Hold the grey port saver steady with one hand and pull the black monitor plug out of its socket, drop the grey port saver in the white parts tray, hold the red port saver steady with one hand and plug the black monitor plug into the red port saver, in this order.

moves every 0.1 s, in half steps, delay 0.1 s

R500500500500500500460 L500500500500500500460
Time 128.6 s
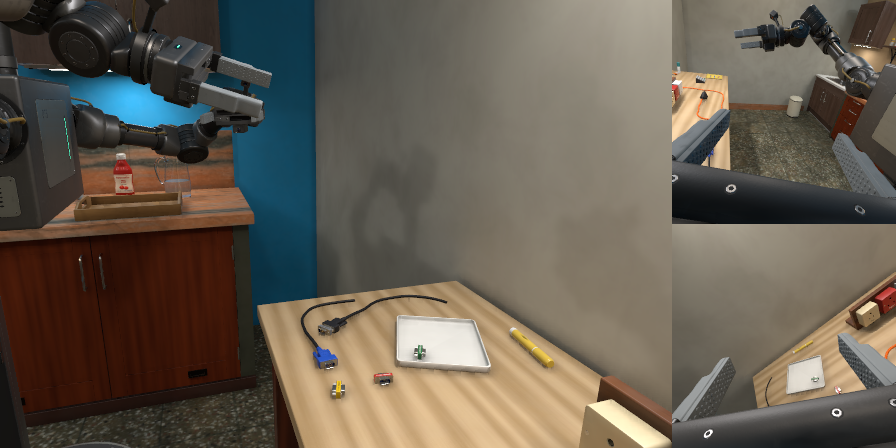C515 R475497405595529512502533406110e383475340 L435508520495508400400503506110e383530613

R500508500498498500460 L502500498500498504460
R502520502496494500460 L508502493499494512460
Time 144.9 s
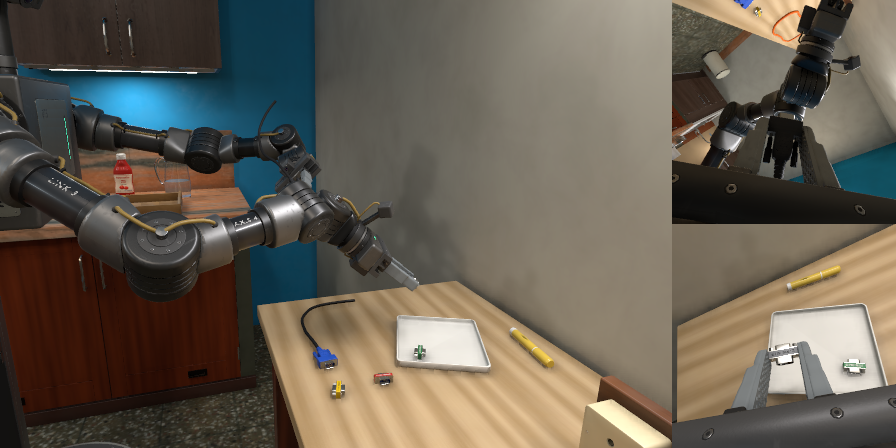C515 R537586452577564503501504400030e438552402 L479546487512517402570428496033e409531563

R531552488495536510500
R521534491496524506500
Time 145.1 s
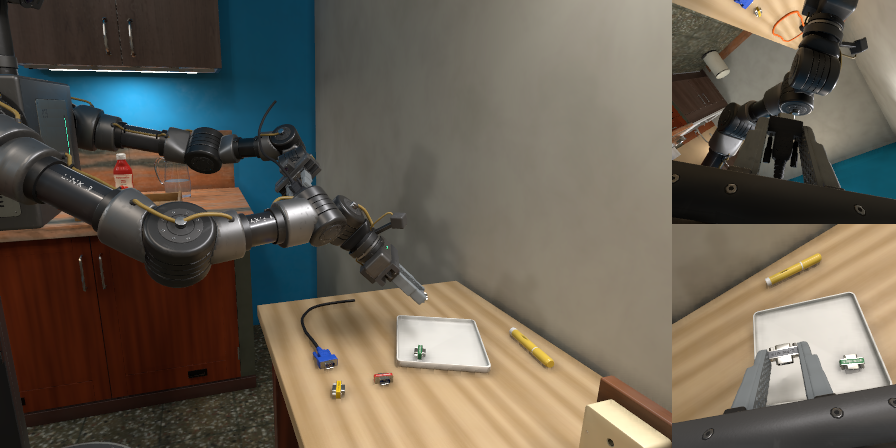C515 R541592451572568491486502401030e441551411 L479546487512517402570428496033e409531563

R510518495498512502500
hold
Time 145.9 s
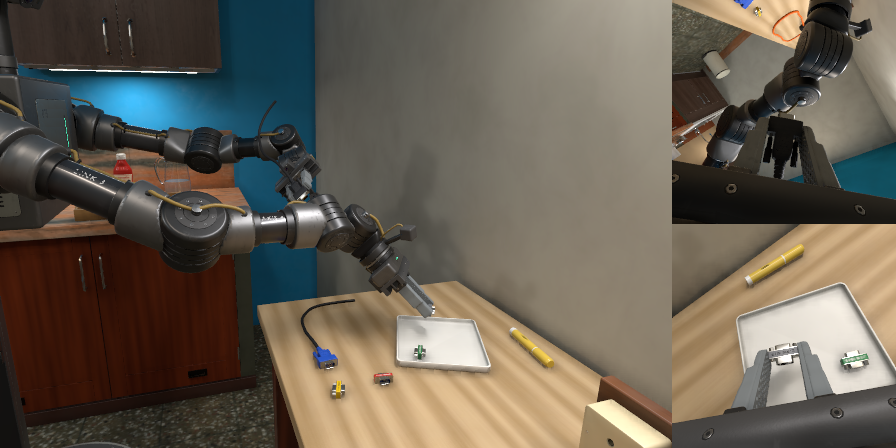C515 R544598450569570482475500403030e442549419 L479546487512517402570428496033e409531563

R500550500
R500544500
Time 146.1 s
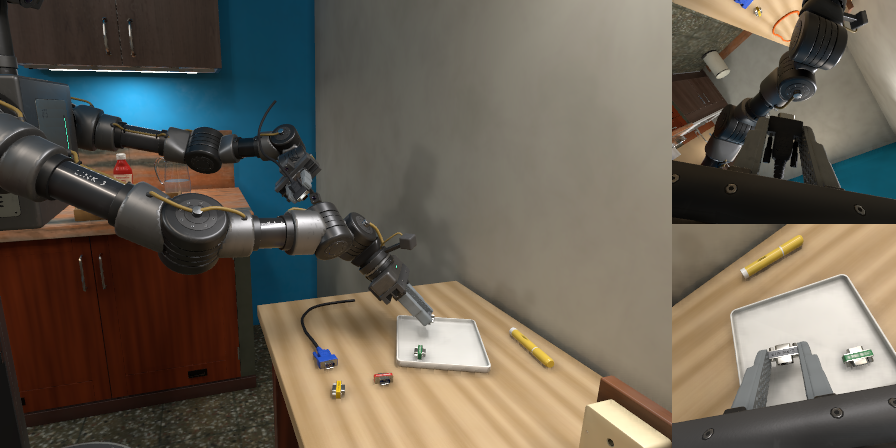C515 R544603449569570482475500403030e442550420 L479546487512517402570428496033e409531563

R500530500
R498518500
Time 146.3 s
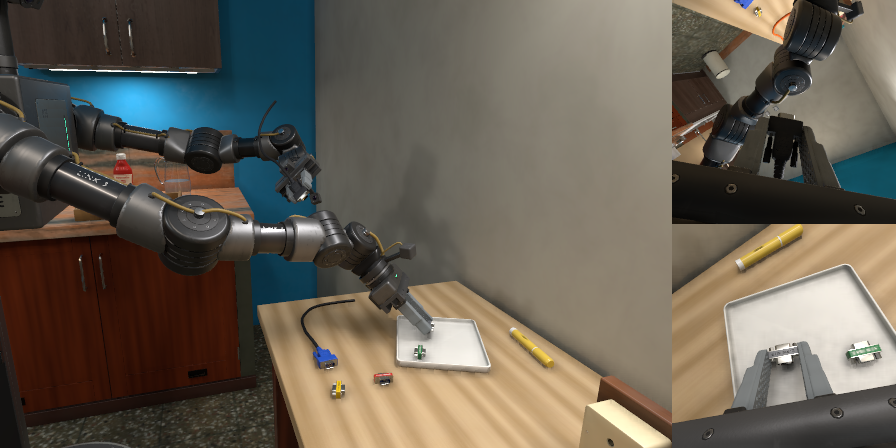C515 R544607449569570482475500403030e441551421 L479546487512517402570428496033e409531563

hold
R498502500500500500522
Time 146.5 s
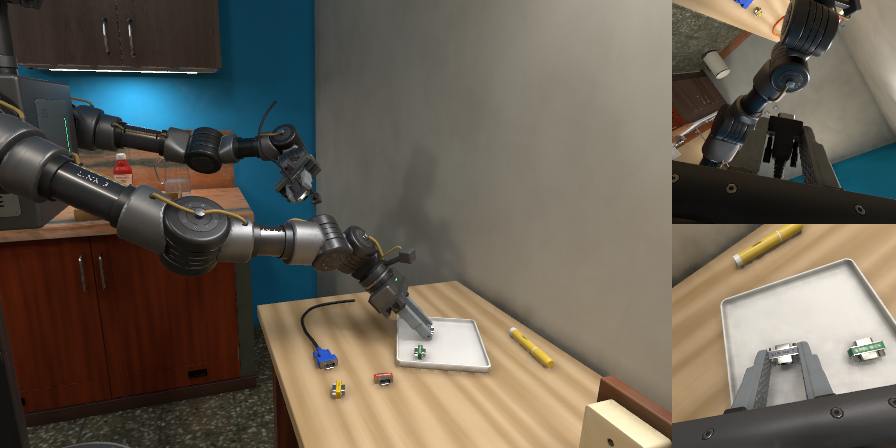C515 R544608449569570482475500403030e441551422 L479546487512517402570428496033e409531563

hold
R500500500
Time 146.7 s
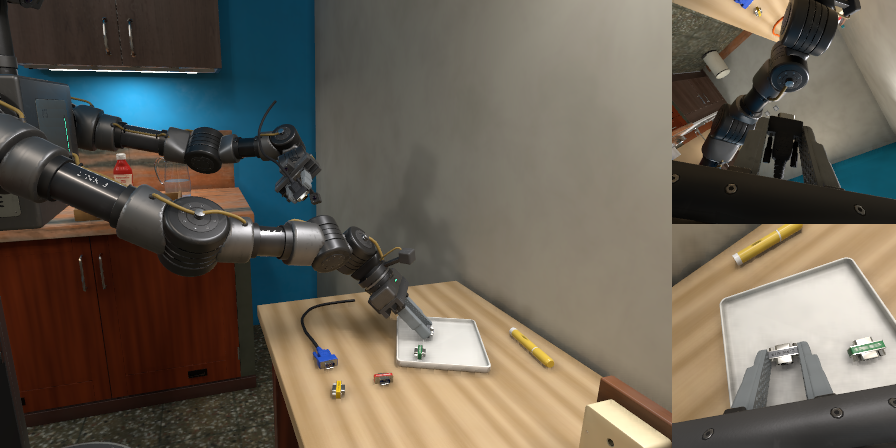C515 R544608449569570482475500403035e441552422 L479546487512517402570428496033e409531563

hold
hold
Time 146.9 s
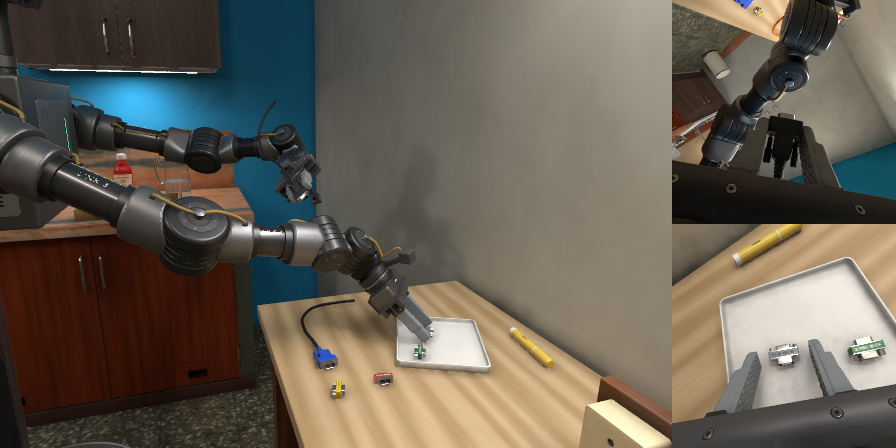C515 R544608449569570482475500403052e441552422 L479546487512517402570428496033e409531563

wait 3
R490482503
R482464505502502502500
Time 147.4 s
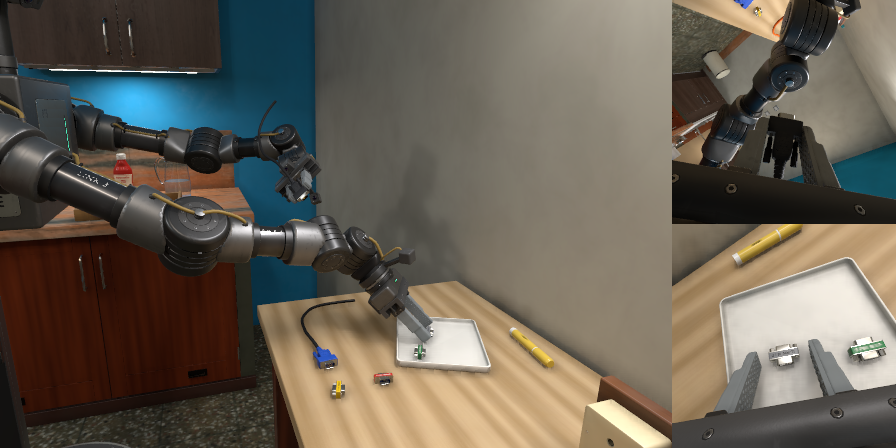C515 R544608449569570482475500403052e441552422 L479546487512517402570428496033e409531563

R470440498502512502500
R465430488504524500510
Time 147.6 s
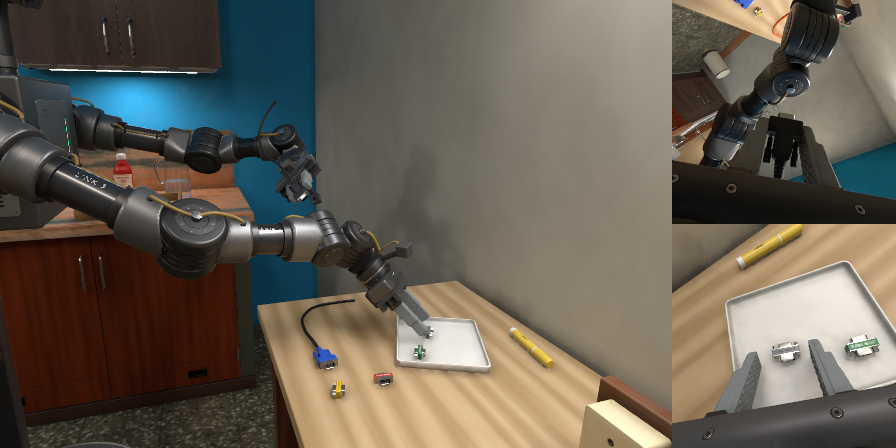C515 R542604450569571482475500403052e441552420 L479546487512517402570428496033e409531563

R472446474504540500500
R483472461504552500500
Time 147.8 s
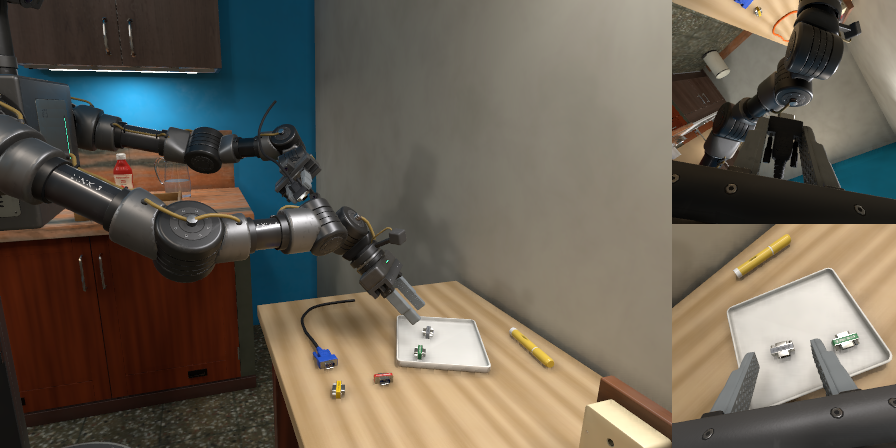C515 R538597449567571477466502406061e440552417 L479546487512517402570428496033e409531563

R487494455504558500500
R483496453506558500500
